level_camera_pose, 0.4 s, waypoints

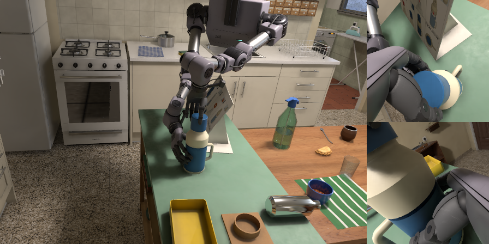R 104 682 1030, 80 43 -42, -47 0 -88, 86, tips 15 -2 124, 25 100 125, 5 98 126, -15 98 123, -38 93 107. L 108 525 1029, 1 92 -40, 2 -40 -92, 65, tips 13 -8 124, 24 -88 125, 5 -89 125, -14 -83 122, -36 -83 110. Base. Camera 1582, 4 46 89, 100 -8 0
R526671507580543458453500412086t500500500i500500500m500500500r500500500l500500500 L527631507501592460502460408065t500500500i500500500m500500500r500500500l500500500 B500500500

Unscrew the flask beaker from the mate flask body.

R526671507580542458453500412071t503543496i503485503m498486500r498494501 L526632507533591475572459444052t504486500i499512500m500508499r500502500l501502500
